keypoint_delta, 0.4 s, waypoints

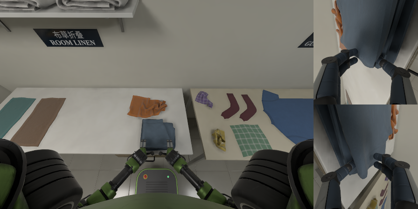R 99 928 252, 0 61 79, 0 -79 61, 36, tips 0 -27 145, 12 26 147, -12 26 147. L -103 926 254, 1 61 79, 0 79 -61, 37, tips 0 27 145, 12 -27 147, -12 -26 147. Base. Head 0 55. Camera 1803, 0 82 57, 100 0 0

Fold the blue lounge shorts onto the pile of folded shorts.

R500492490500510493500490508t500491501i500503500m500503500 L499494489500514489500487510t500514501i500497500m500497500 B500500500 E499500
